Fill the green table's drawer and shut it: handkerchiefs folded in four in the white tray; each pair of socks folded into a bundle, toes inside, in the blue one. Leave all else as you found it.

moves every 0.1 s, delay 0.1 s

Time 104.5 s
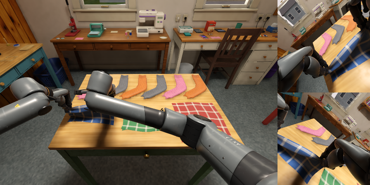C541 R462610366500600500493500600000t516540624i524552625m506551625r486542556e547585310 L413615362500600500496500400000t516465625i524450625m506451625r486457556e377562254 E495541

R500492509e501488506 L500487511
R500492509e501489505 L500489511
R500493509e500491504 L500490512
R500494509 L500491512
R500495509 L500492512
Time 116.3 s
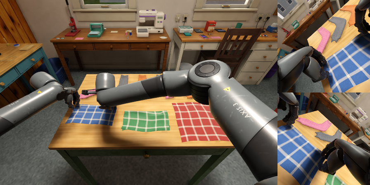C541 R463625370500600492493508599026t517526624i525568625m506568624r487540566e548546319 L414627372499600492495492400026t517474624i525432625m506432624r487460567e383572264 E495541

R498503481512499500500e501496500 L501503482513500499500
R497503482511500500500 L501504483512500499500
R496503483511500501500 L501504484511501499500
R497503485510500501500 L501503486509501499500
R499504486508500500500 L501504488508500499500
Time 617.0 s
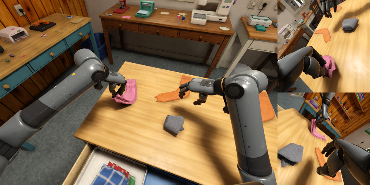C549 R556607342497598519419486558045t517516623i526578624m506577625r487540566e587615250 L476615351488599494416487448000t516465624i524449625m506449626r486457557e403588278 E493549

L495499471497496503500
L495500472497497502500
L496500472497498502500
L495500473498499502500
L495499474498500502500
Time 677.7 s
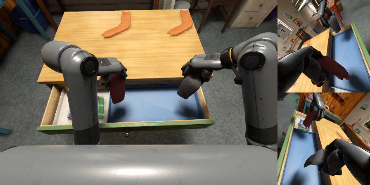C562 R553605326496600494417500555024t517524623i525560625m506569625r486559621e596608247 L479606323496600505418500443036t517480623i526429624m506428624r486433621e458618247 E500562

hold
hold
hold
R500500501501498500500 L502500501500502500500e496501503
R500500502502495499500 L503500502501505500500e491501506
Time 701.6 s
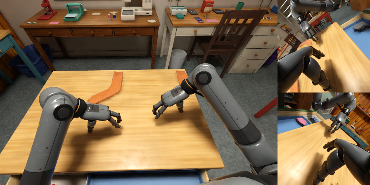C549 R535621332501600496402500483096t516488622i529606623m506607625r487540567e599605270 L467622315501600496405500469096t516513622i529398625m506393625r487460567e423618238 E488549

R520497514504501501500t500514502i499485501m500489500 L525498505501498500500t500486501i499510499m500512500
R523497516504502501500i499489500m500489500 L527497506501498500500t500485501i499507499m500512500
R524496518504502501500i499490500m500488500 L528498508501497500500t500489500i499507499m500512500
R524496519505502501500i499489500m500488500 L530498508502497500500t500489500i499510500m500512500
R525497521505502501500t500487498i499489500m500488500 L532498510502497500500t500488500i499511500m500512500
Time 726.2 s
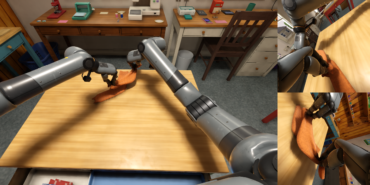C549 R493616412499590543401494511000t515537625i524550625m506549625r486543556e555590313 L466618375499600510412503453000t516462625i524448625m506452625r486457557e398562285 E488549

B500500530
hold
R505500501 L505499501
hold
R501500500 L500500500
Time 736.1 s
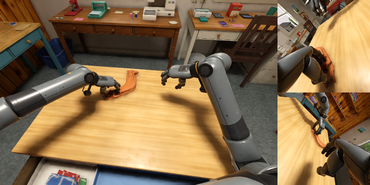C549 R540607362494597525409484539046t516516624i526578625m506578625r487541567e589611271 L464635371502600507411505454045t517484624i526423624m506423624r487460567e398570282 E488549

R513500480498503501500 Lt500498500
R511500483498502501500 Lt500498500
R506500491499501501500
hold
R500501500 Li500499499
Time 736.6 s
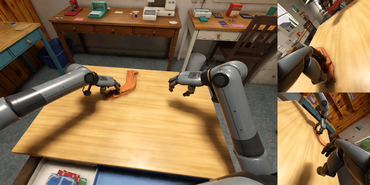C549 R546607353493597524412483543046t516516624i526578625m506578625r487541567e591612261 L464635371502600507411505454044t516483624i526424625m506423624r487460567e398570282 E488549

hold
Lt501496500i500505499m500502500
R500500501 L501503501t501495500i500505500m500505500
L504503502
L504503502t500495500i500504500m500504500
L504503502i500504500m500504500
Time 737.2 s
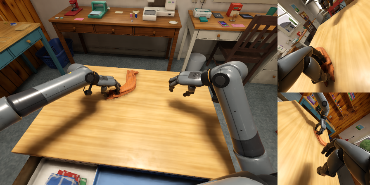C549 R546607353493597523412483543046t516516624i526578625m506578625r487541567e591612261 L465635371502600507411505454036t517480624i526428624m506427624r487460567e399570282 E488549

L504503502t500496500i500504500m500504500
L503503501t500495500i500504500m500504500
L503503501t501495500i500504501m500504501
L503503502t501494500m500504501
L503503502t501494500i500504500m500505500
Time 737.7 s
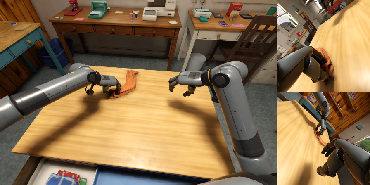C549 R546607353493597523412483543046t516516624i526578625m506578625r487541567e591612261 L467635372502600507411505454023t516475624i525436625m506434625r487460567e400570284 E488549

L502503501t500495500i499506500m500506500
L501503501t500495500m500505500
L501503501t500494500i500505500m500505500
Lt500494500i499506500m500505500
Lt500494500i499506500m500505500
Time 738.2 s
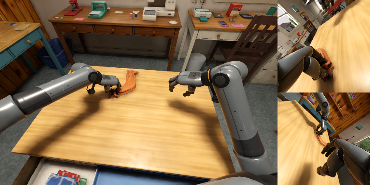C549 R546607353493597523412483543046t516516624i526578625m506578625r487541567e591612261 L468635373503600507411506454008t517467624i524443625m506442625r487460567e401570284 E488549

Lt500494500i499506500m500505500
Lt500493500i499507499m500506500
Lt500493499i499507498m500506499
Lt501491499i500504499m500506499
Lt501490497i499507498m500504498
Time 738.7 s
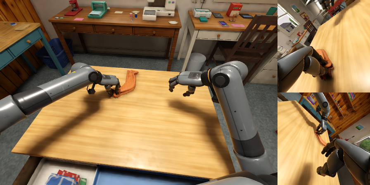C549 R546607353493597523412483543046t516516624i526578625m506578625r487541567e591612261 L468634373503600507411506454000t516463625i524447626m506448626r487460567e401570284 E488549

Lt502481493i499511496m500508496r500500498
Lt504472489i499516494m500512493r500500497
Lt504470488i499517493m500513493
Lr500500497
Lr500500497
hold
Lr500500497
L499500499
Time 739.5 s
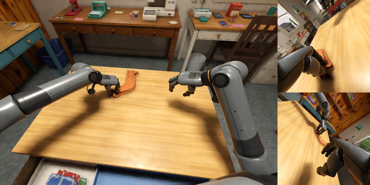C549 R546607353493597523412483543046t516516624i526578625m506578625r487541567e591612261 L468635373503600507411506454000t516462625i524447626m506448625r487460561e401570284 E488549

L500496498r500499497
L500492498
L501488498r500499498
L502486498r500499498
L503485498
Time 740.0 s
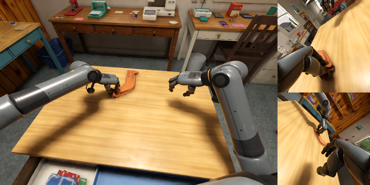C549 R546607352493597523412483543046t516516624i526578625m506578625r487541567e591612261 L468631372502600507411505454000t516462625i524447626m506448625r487458558e399568283 E488549

L503486498r500499499
L502487498
L501489499
L501491499
L500495499
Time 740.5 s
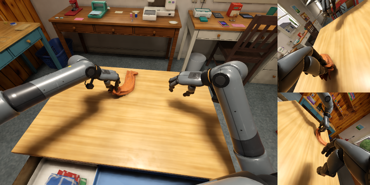C549 R546607353493597523412483543046t516516624i526578625m506578625r487541567e591612261 L469624371502600507411505454000t516462625i524447626m506448625r486457556e398566283 E488549

hold
hold
hold
L500500500
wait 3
L502497495499499500500
L503494490499497501500e494493497
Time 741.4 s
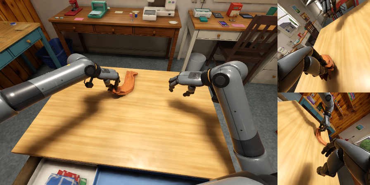C549 R546607352493597523412483543046t516516624i526578625m506578625r487541567e591612261 L469623371502600507412505454000t516462625i524447626m506448625r486457556e398566283 E488549

L504492486498496502500e493490497
L505492484498496503500
L506492483498495503500
L505492482497495503500
L505492480497495503500
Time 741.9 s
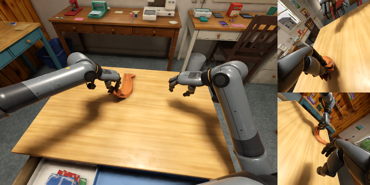C549 R546607352493597523412483543046t516516624i526578625m506578625r487541567e591612261 L471619364498600504415501448000t516462625i524447626m506448625r486457556e395562281 E488549

L505494479497494503500
L506496477497495503500
L505497476497496503500
L504497475496497503500
L504497474496497502500
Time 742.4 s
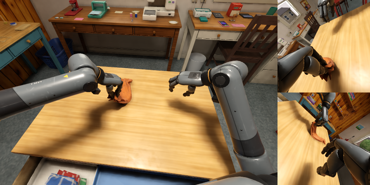C549 R546607352493597523412483543046t516516624i526578625m506578625r487541567e591612261 L474616352493600498420493440000t516462625i524447626m506448625r486457556e391560278 E488549

L504498473496497502500
L503498473496497503500
L502499473496497503500
L503499473496497503500
L502500473497498502500e495495494
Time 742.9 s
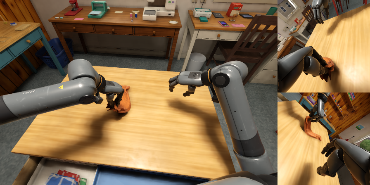C549 R546607353493597523412483543046t516516624i526578625m506578625r487541567e591612261 L476615336488599490425485436000t516462625i524447626m506448625r486457556e388559274 E488549

L501500474497499502500
L501499475498500502500
L501499476498500502500
L501500477
L500500479498499502500
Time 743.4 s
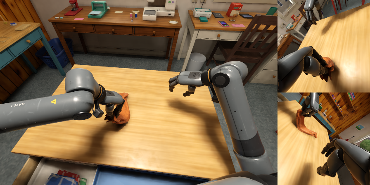C549 R546607353493597523412483543046t516516624i526578625m506578625r487541567e591612261 L476614324485598487426480435000t516462625i524447626m506448625r486457556e386557271 E488549

L500499480
L501499481498500501500
L501500484498500501500e498511494
L500501487e501522493
L500500492500500501500e500516495
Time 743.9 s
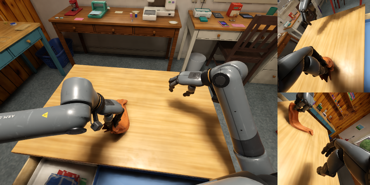C549 R546607353493597523412483543046t516516624i526578625m506578625r487541567e591612261 L476614313483597484428476435000t516462625i524448626m506448625r486457556e384559268 E488549

hold
L500500500
hold
hold
hold
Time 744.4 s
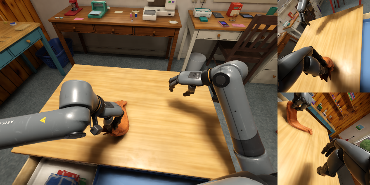C549 R546607352493597523412483543046t516516624i526578625m506578625r487541567e591612261 L476614311482597484428476435000t516462625i524448626m506448625r486457556e384562266 E488549

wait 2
L501499500500497500500
L502499501500494500500e502506501
L502499502500493500500
L502499503500492500500
L502499504500491500500
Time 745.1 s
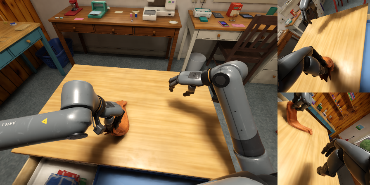C549 R546607353493597523412483543046t516516624i526578625m506578625r487541567e591612261 L477614312483597482433476429000t516462625i524448626m506448625r486457556e385564267 E488549

L503499504500491500500
L503499505500490500500
L503499506500489500500
L502499507500488500500
L502499508501488500500
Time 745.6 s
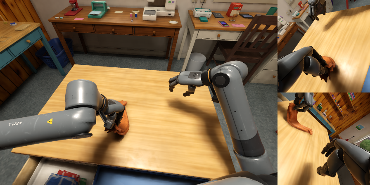C549 R546607352493597523412483543046t516516624i526578625m506578625r487541567e591612261 L478613314487597479446475419000t516462625i524448626m506448625r486457556e387566269 E488549

L502499509501488500500
L502499510500488500500
L502500510500487500500
L502500511500487500500
L501501512499487500500
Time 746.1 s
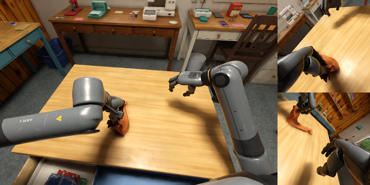C549 R546607352493597523412483543046t516516624i526578625m506578625r487541567e591612261 L480613319492597477469476408000t515462625i524448625m506448625r486457556e391569274 E488549

L501502513498488500500
L501505515498488501500
L501508517498487501500
L500510518498488500500
L500510518498488500500
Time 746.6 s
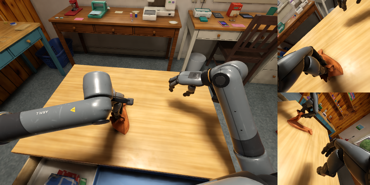C549 R546607352493597523412483543046t516516624i526578625m506578625r487541567e591612261 L481616327498596472491472404000t515462625i524448625m506448625r486457556e396572279 E488549

L500511516498489500500
L500512515497490500500
L499513514497490500500
L499514513497491500500
L499516512498492499500
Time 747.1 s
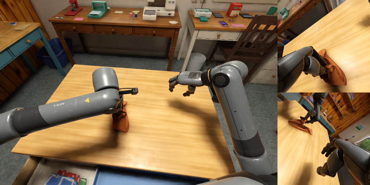C549 R546607352493597523412483543046t516516624i526578625m506578625r487541567e591612261 L480621335503594467508467406000t515462625i524448625m506448625r486457556e401574282 E488549

L498516511498493499500
L498514510498493500500
L498512509498494500500
L499507505
hold
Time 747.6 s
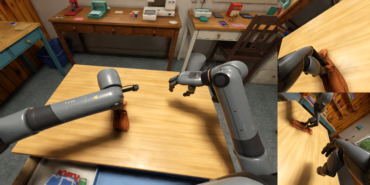C549 R546607352493597523412483543046t516516624i526578625m506578625r487541567e591612261 L480630341508593463521462410000t515462625i524448625m506448625r486457556e405578283 E488549

L500500500
hold
Lt505472488m500512493
L500501501t503482493i499507497m500504496r500501502
L500501502500501500500t502502498i501491500m500489499r500501505
L500501503t502517499i502481500m500483499r500502509
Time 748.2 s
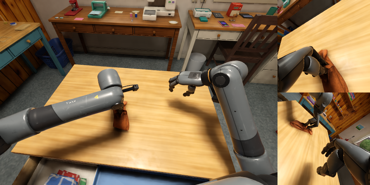C549 R546607352493597523412483543046t516516624i526578625m506578625r487541567e591612261 L480630341508593463521462410000t515462625i524448625m506448625r486458557e405578283 E488549

L500500504500501500500t502520499i502480499m500479500r500501508
L499499504t500518500i502484499e499495502
L499499505t500507500i501493499m500493500
L498499506i500498500r500500501
L498499507
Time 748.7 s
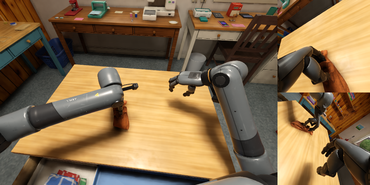C549 R546607353493597523412483543046t516516624i526578625m506578625r487541567e591612261 L479630343508593463519462409039t517481623i526426624m506425624r487459566e405576285 E488549

L497497508
L498496508
L498494507
L499492505
L499490502502501500500
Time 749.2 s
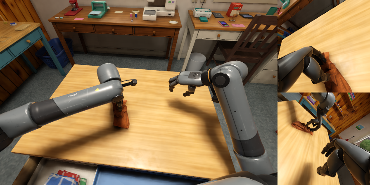C549 R546607352493597523412483543046t516516624i526578625m506578625r487541567e591612261 L478629347508593463519462409039t517481624i526426625m506425624r487459567e406575286 E488549

L500489498504502501500
L501488496506503501500
L501488495507503501500
L502490493507504501500
L502493492507505501500
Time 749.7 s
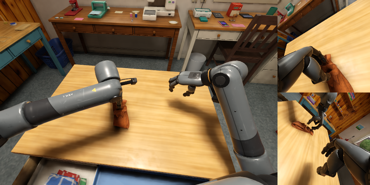C549 R546607353493597523412483543046t516516624i526578625m506578625r487541567e591612261 L478622346505596472516471405039t517481624i526426625m506425624r487459567e403573284 E488549

L502497490506507501500
L502499488505509500500
L503499486504510500500
L503499484504510500500
L502499481504509500500
